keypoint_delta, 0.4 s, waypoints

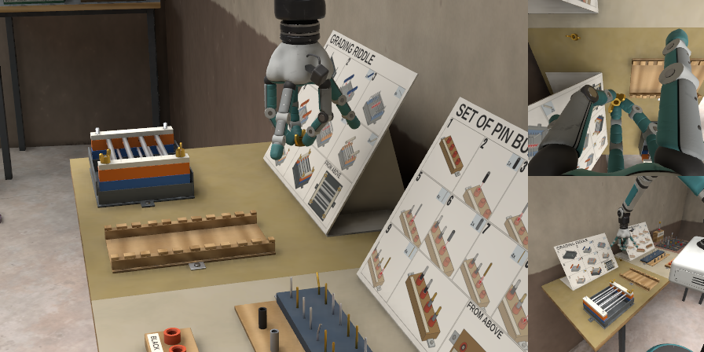R 52 396 1316, 1 100 0, -77 1 64, 11, tips 0 -14 146, 100 -33 140, 8 11 146, -7 11 146, -100 -33 140. Base. Camera 578, 0 33 94, 100 1 0

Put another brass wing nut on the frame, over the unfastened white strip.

R422500567491500508507500494t500510495i500500500m493493494r506492495l501500500 B500500500
